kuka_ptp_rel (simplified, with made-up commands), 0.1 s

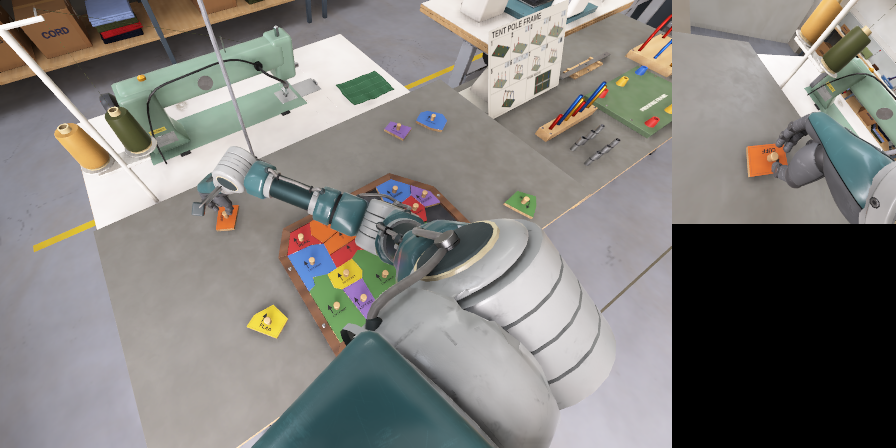R joints 29 25 -31 83 29 -60 10, 619 -137 48, 0 1 -100, 96 27 0, 22, tips 15 28 124, 24 65 126, 6 65 125, -10 40 66, -22 39 60. Torso joints 811. Base. Head -44 59. Camera 102 -51 696, 36 -35 -86, -70 -72 0

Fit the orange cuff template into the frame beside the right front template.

PTP_REL {A1 -0.18, A2 -0.22, A3 -0.09, A4 -0.88, A5 -0.08, A6 0.90, A7 -0.30}
GRIP(21.8)
